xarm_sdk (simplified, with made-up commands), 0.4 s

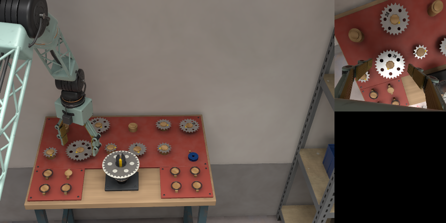R 778 -163 45, 0 0 -100, -43 -90 0, 134. Base. Camera -513 -428 1343, 76 -5 -65, -4 -100 3
arm.set_servo_cartesian([777.6, -162.8, 45.5, 179.8, 0.1, -25.7])
arm.set_gripper_position(648)
base.move(0.0, 0.0, 0.0)

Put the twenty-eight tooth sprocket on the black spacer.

arm.set_servo_cartesian([777.4, -162.0, 37.0, 179.8, 0.1, -25.7])
